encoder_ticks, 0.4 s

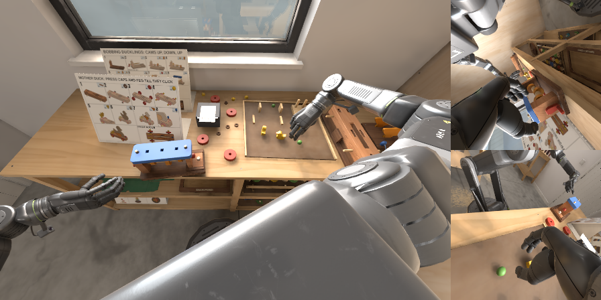R joints 22 84 -38 74 124 -87 -117, 296 -530 76, 1 1 -100, -13 99 1, 37, tips 15 21 124, 24 72 125, 6 73 125, -10 40 66, -21 39 60. L joints 9 55 -17 99 126 -66 -167, 414 221 114, 70 -65 -31, 70 71 10, 59, tips 15 -10 124, 22 -84 125, 4 -84 125, -12 -85 122, -27 -86 109. Torso joints 324. Base. Head -27 55. Camera 63 -34 603, 49 -26 -83, -46 -89 1
2295,3000,1618,2885,3458,1057,713,37,15,21,124,24,72,125,6,73,125,-10,40,66,-21,39,60,2148,2677,1855,3172,3481,1300,149,59,15,-10,124,22,-84,125,4,-84,125,-12,-85,122,-27,-86,109,324,0,0,2048,1738,2679

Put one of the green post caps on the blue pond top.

2298,2957,1614,2768,3419,1019,626,36,15,21,125,24,72,126,6,73,126,-10,40,66,-21,39,60,2148,2677,1855,3172,3481,1300,149,59,15,-10,125,21,-84,125,4,-84,125,-12,-85,122,-27,-86,109,324,0,0,2048,1738,2679
